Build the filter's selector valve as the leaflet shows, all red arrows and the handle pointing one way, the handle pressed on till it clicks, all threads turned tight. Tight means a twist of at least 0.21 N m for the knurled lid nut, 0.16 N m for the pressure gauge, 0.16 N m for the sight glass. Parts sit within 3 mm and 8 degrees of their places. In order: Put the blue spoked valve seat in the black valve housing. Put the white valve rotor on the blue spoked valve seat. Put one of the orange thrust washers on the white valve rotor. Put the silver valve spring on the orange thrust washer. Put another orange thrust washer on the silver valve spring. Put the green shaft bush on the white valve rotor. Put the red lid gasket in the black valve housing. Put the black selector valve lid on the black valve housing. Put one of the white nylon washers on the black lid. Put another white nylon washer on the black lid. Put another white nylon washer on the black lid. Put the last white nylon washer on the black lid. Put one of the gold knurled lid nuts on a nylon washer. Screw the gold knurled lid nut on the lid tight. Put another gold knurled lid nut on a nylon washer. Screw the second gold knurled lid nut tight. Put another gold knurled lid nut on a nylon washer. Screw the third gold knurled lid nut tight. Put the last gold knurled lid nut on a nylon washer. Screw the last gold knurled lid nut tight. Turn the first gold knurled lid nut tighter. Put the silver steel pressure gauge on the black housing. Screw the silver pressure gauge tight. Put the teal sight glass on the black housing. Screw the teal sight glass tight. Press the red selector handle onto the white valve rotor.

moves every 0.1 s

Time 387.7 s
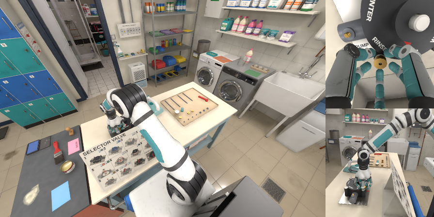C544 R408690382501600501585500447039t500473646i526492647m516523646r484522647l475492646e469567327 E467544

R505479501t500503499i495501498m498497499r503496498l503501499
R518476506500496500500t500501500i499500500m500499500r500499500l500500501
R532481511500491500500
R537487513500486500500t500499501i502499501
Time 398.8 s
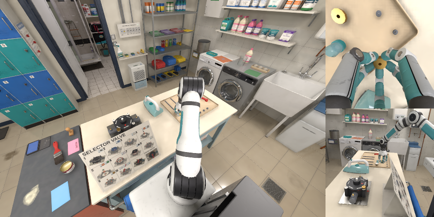C545 R536696431501600499409501458021t500482646i518494646m511515646r488515646l483495646e527570351 E467544

R470462489500485500500
R464468487500483500500i487506493m491488492r509489493l514503493
R460475486499482500500
R458481485499482501500
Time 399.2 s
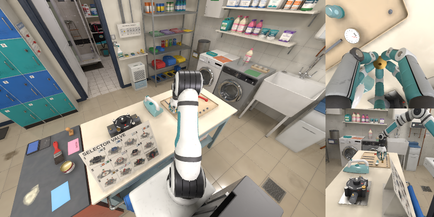C545 R522682427501600500422501437021t500482646i518494646m511515646r488515646l483495646e520560344 E467544

R457486485500482501500
R457488485500482500500
R456490486500482500500
R455492488500482500500
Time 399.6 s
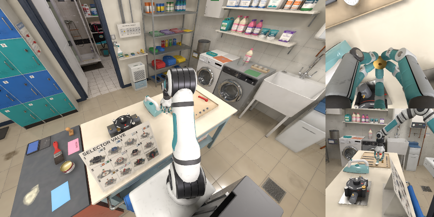C545 R505677421502600500439501421021t500482646i518494646m511515646r488515646l483495646e513555338 E467544

R454492490500482501500
R453493492499482501500t500509495i488506493r510490493l514502493
R453493495499482500500
R454495497500481500500
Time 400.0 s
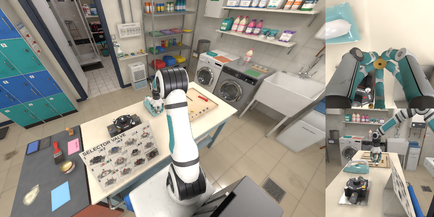C545 R483674417502600499466500406021t500482646i518494646m511515646r488515646l483494646e505555336 E467544

R454495499500482501500
R454496501500482501500
R453497503500482501500
R453498505500482500500
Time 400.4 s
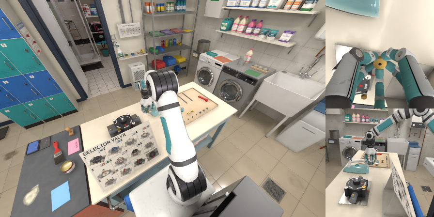C545 R462673418501600500493500400021t500482646i518494646m511515646r488515646l483494646e496558337 E467544

R454498507500482500500
R455498508500482501500
R455499509500482501500
R455500510500482501500t500510495i487507492r510490492l514503492
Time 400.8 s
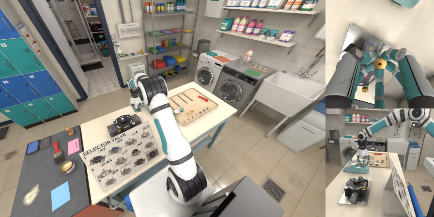C545 R442673421502600500520500402021t500482646i518494646m511515646r488515646l483494646e487567340 E467544

R453502510500483501500
R451504510501486501500
R455510509501491500500
R465517507500495500500
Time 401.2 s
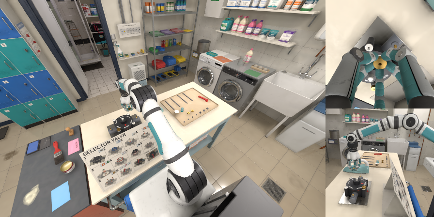C545 R422675425502600500540500408021t500482646i518494646m511515646r488515645l483495646e476581345 E467544

R479521505500497501500m491487491r510489492
R492521502
R499515500
R502507499
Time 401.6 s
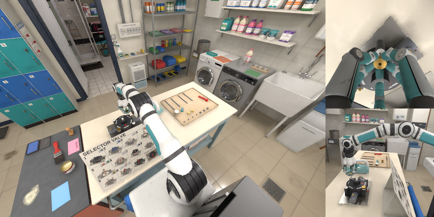C545 R416684427501600500542500409021t500482646i518494646m511515646r488515645l483494646e472591347 E467544

hold
hold
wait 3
R503499500
hold
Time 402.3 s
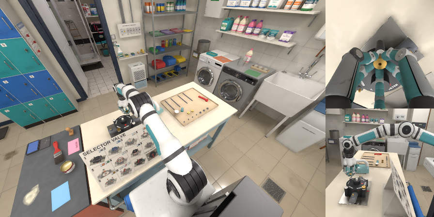C545 R416685427501600500542500409021t500482646i518494646m511515646r488515645l483494646e472591347 E467544

hold
hold
R501501499
R501505500
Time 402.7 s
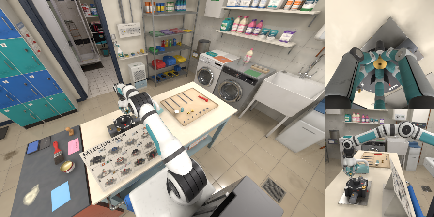C545 R416685427501600500542500409021t500482646i518494646m511515646r488515645l483494646e472591347 E467544

R501507500
R501507500
R502507499
R502507499
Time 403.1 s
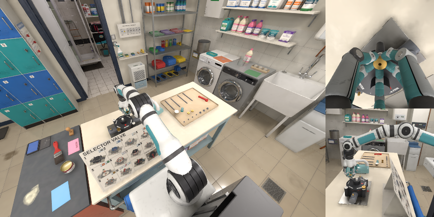C544 R416688427501600501542500409021t500482646i518494646m511515645r488515645l483494646e472593348 E467544

Ri486507491m491486491r511490492l514504492
Rt500511494i485508491m490486491r512489492l515504492
Rt500512494m490485491
Ri484508491m490485490r512488491l516504491
hold
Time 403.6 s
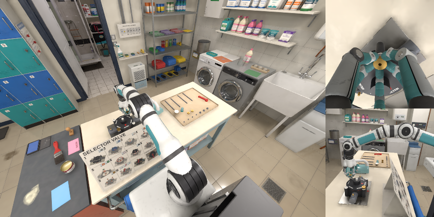C544 R415688428501600501542500409021t500482646i518494645m511515645r489515645l483495646e472593349 E467544

R502501498
R502497498
R502492498
R502488498i485508491m490486491r512489492l515503492
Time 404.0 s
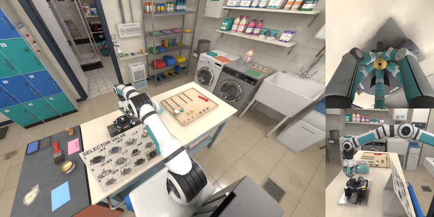C545 R416687427501600500542500409021t500482646i518494646m511515645r489515645l483495646e472592347 E467544

R502490499
hold
Rt500510495i486508492m490486491r511489492l514502493
Rm490487491
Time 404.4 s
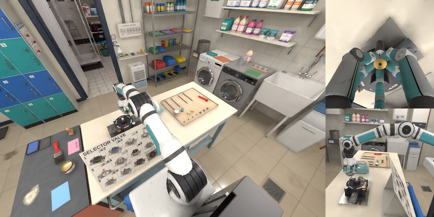C545 R416684427501600500542500409021t500482646i518494646m511515646r489516645l483495646e472591347 E467544

Rt500509495i487507492r510490493l513502494
R501502500m491487492
R501505501l512502494
R501507500i488507493m491488492
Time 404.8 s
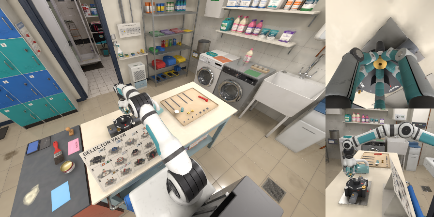C545 R416686427501600500542500409021t500482646i518494646m511515646r489516646l483495646e472592348 E467544

R502508500
R502508499
R502507499
R502508499
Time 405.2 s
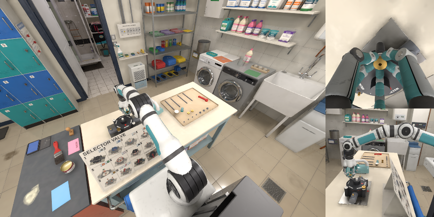C544 R415688428501600501542501409021t500482646i518494646m511515645r489516645l483495646e472593349 E467544

Ri487507492m491487492l513502493
hold
Rt500510495i486508492m490486491r511489492l514502493
R502507499
R502502498i485508491
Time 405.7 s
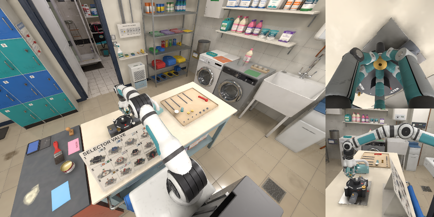C544 R415688428501600501542500409021t500482646i518494645m511515645r489515645l483495646e472594349 E467544

R502498498
R502493498
R502489498
R502489498
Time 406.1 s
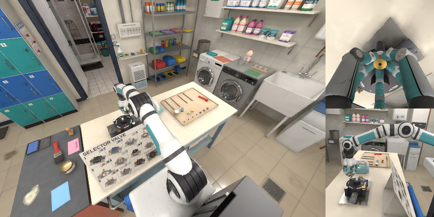C545 R416685427501600500542500409021t500482646i518494645m511515645r489516645l483495646e472591347 E467544

Ri486508492
hold
hold
R502502500i487508492m491487492r510490493l513502493
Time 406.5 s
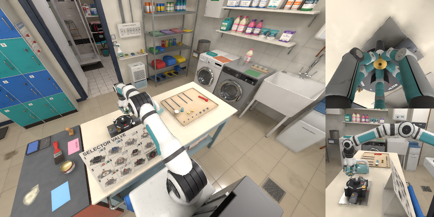C545 R416685427501600500542500409021t500482646i518494646m511515645r489516645l483495646e473591347 E467544

R503505500
R502507500
R502507499
R501508499
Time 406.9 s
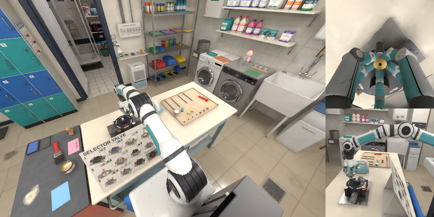C545 R416687427501600500542500409021t500482646i518494646m511516646r489516646l483495646e472592348 E467544

R502507499
R502506500t500509495i487507492l512502494
hold
hold
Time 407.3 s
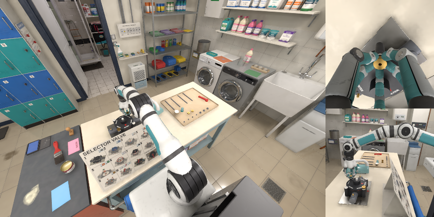C545 R416689427501600500542500409021t500482646i518495645m511516646r488516646l483495646e472593348 E467544

R502500500500522500500m491486491
R503500500500544500500i487507492m490486491r511489492l513502493
R503500500500553500500
R503500500500553500500
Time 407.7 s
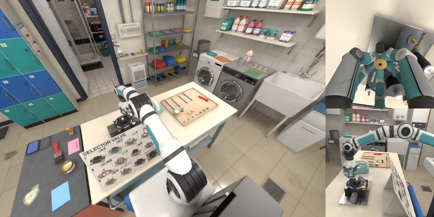C545 R416689427501600500483500401021t500482646i518494645m511516646r488516646l483495646e472593348 E467544

R503501500500554500500
R503501500500554500500
R503501499500554500500
R503501499500554500500
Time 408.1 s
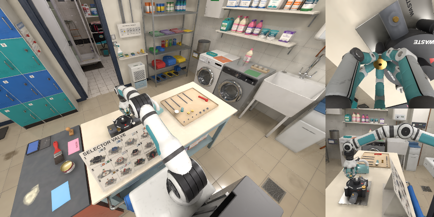C545 R416689427501600500418500442021t500482646i518494645m511516646r489516646l483495646e472594349 E467544

R503501499500554500500t500510495i486508492m490485490r512488491l514502493
R503501499500554500500
R503501499499554500500
R503501499499554500500
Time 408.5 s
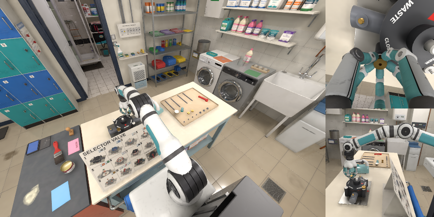C545 R416690427500600499402500518021t500482646i518494646m511515646r489516646l483495646e472593349 E467544

R502501499500554500500
R502501499500554500500
R502501499500554500500
R502501499500554500500t500509495i487508492m490486491r511489492l513501494
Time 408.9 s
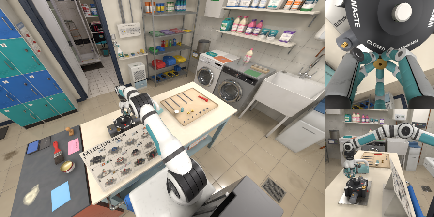C545 R416690427499600499436500576021t500482646i518494646m512515646r489516645l483495646e472593348 E467544

R502501499500554500500
R502501499500554500500
R502501499500554500500
R502501499500554500500
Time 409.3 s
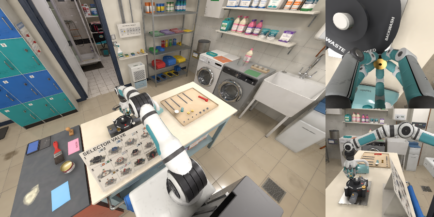C545 R416690427499600500519500598021t500482646i518494646m512515646r489516646l483495646e473592348 E467544

R502501500500554501500
R501501500500554501500
R501501500500554500500m489486490
R501501500500554500500
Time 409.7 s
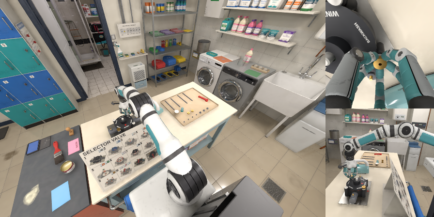C545 R416690427499600501583500556021t500482646i518494646m511515646r489516646l483495646e472592348 E467544

R502501500500554500500
R502501500500554500500
R502501500500554500500
R502501500500553500500
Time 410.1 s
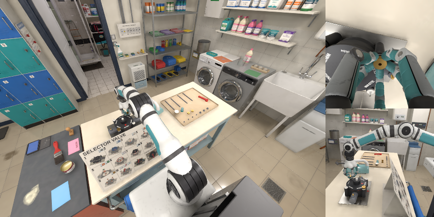C545 R416690427500600501598500480021t500482646i518494646m511515646r489516646l483495646e472592348 E467544

R502501500500553500500i486508492r511488491l513502493
R502500500500550500500
R502500500500532500500
R502500500500513500500
